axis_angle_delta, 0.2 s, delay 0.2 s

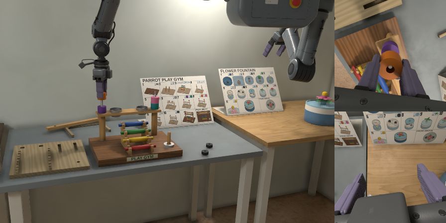R 408 -257 435, 47 17 -87, 34 -94 0, 94. L 246 656 258, 0 1 -100, 94 -34 0, 36. Base. Camera -1279 653 615, 94 -19 -28, -19 -98 3

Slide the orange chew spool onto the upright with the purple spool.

right position: 0.0 0.0 0.0
left position: 0.0 0.0 -1.8; rotation: 0.53 -0.70 0.48 0.1; gripper: 0.0
base: 0.0 0.0 0.0
